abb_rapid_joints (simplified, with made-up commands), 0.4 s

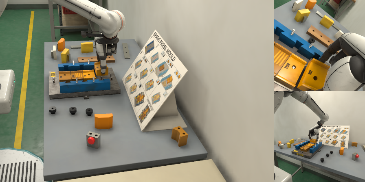R joints 13 26 89 9 93 -143, 603 4 101, 0 0 -100, 0 100 0, 50, tips 21 17 177, 22 114 178, 9 64 89, -14 60 79, -31 59 73. Torso joints 468. Base. Camera 409 -1280 750, 24 82 -52, 97 -24 6
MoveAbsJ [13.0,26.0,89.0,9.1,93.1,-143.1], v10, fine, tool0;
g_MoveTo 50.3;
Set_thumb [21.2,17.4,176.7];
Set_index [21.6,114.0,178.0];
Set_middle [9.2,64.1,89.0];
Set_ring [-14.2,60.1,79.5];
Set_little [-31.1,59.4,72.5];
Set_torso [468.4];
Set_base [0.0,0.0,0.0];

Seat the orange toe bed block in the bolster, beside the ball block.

MoveAbsJ [13.4,26.3,89.2,9.9,93.1,-144.0], v10, fine, tool0;
g_MoveTo 34.9;
Set_thumb [23.2,50.0,171.7];
Set_index [24.2,81.2,172.0];
Set_middle [9.2,64.2,89.0];
Set_ring [-14.4,60.5,79.0];
Set_little [-30.5,59.3,72.5];
Set_base [0.1,0.1,0.0];
